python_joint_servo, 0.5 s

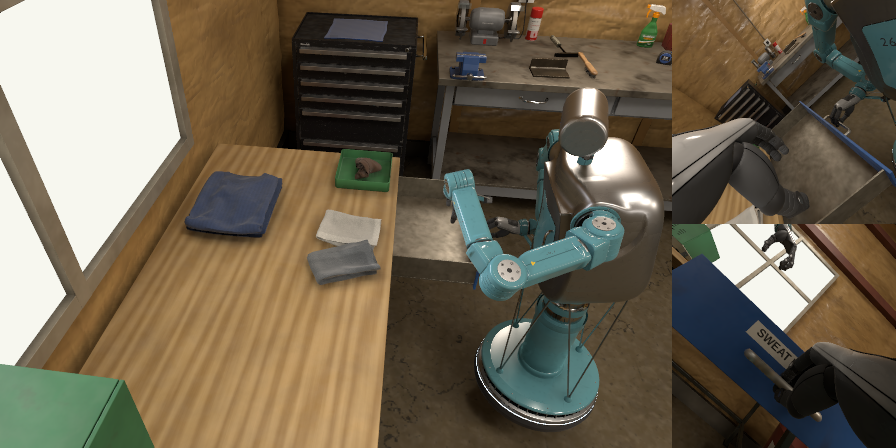R joints -1 52 -78 117 -94 -82 116, 292 -206 710, 76 1 -65, 65 1 76, 0, tips 15 48 120, 21 55 124, 4 51 123. L joints 95 37 -65 109 103 -72 -17, 452 44 1003, 0 -8 -100, -2 100 -8, 59, tips 15 -10 124, 21 -84 125, 4 -84 125. Torso joints 212. Base. Camera 631 1323 1979, 11 -76 -64, -99 -15 1
right.servo_j([-0.016, 0.911, -1.358, 2.042, -1.637, -1.436, 2.023])
right.gripper.move(0.000)
right.move_thumb(0.015, 0.048, 0.120)
right.move_index(0.021, 0.055, 0.124)
right.move_middle(0.004, 0.051, 0.123)
left.servo_j([1.650, 0.638, -1.126, 1.902, 1.799, -1.255, -0.301])
left.gripper.move(0.059)
left.move_thumb(0.015, -0.010, 0.124)
left.move_index(0.021, -0.084, 0.125)
left.move_middle(0.004, -0.084, 0.125)
torso.move(0.212)
base.move(0.000, 0.000, 0.000)

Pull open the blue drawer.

right.servo_j([-0.028, 0.917, -1.365, 2.047, -1.653, -1.451, 2.024])
right.move_thumb(0.015, 0.046, 0.121)
right.move_index(0.021, 0.056, 0.124)
right.move_middle(0.004, 0.054, 0.123)
left.servo_j([1.651, 0.638, -1.126, 1.904, 1.799, -1.255, -0.300])
left.gripper.move(0.060)
left.move_thumb(0.015, -0.009, 0.124)
left.move_middle(0.004, -0.083, 0.125)
